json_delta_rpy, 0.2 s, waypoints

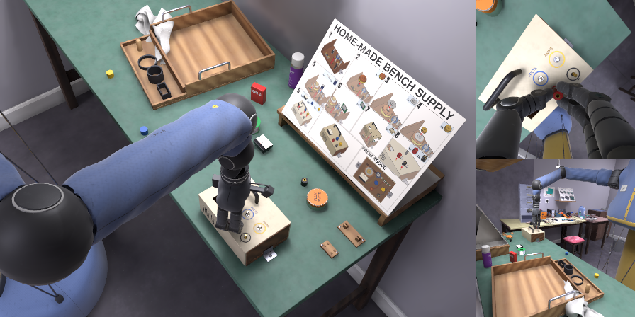R 731 -400 101, -1 0 -100, -49 -87 1, 4, tips 0 -15 176, 15 10 178, -15 13 178. Base. Camera 608 -993 1159, 13 58 -80, 98 -22 0

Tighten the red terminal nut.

{"arm": {"position": {"x": 1.8, "y": -2.2, "z": 0.5}, "rotation": {"roll": -0.5, "pitch": -0.3, "yaw": -45.5}, "grip": 0.00, "thumb": {"thumb_x": 0.0, "thumb_y": 8.4, "thumb_z": -3.3}, "index": {"index_x": 0.0, "index_y": -4.5, "index_z": -2.0}, "middle": {"middle_x": 0.0, "middle_y": -7.9, "middle_z": -2.9}}, "base": {"forward": 0.3, "left": -0.1, "turn_left": 0.0}}
